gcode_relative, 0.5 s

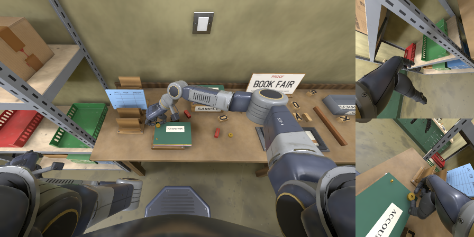R 453 109 54, -1 0 -100, -16 99 0, 12, tips 16 26 108, 18 61 109, 7 44 70, -9 39 63, -22 40 57. L 227 544 85, -7 34 -94, -85 -51 -13, 96, tips 15 12 123, 21 -106 124, 4 -106 125, -13 -107 122, -28 -104 102. Base. Head 0 56. Camera 106 2 628, 56 0 -83, 0 -100 0

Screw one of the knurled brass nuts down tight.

T1 G91 G1 X0.0 Y0.0 Z0.0 A0.0 B0.0 C0.0 S4.8
T1 M100 (thumb) -9.4 6.5 -0.7
T1 M100 (index) 8.7 -7.6 -1.8
